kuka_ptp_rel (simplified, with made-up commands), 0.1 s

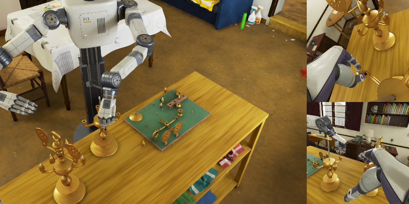R joints 32 63 -13 69 129 -77 -40, 550 -426 1178, 2 69 -72, 79 44 44, 96, tips 15 -12 123, 21 106 124, 4 106 125, -13 107 122, -28 104 102. L joints 82 -1 -86 52 65 -54 28, 698 -113 1087, 0 0 -100, -86 51 0, 5, tips 15 -32 125, 16 -60 126, 7 -44 64, -10 -42 57, -22 -42 52. Torso joints 842. Base. Camera 1721 -324 2156, -68 31 -66, 38 93 4

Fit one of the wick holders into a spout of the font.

R: PTP_REL {A1 0.04, A2 -0.03, A3 -0.01, A4 -0.11, A5 0.00, A6 -0.06, A7 -0.05}
L: PTP_REL {A1 -0.37, A2 0.10, A3 0.13, A4 0.02, A5 0.01, A6 0.42, A7 0.01}
L: GRIP(0.0)
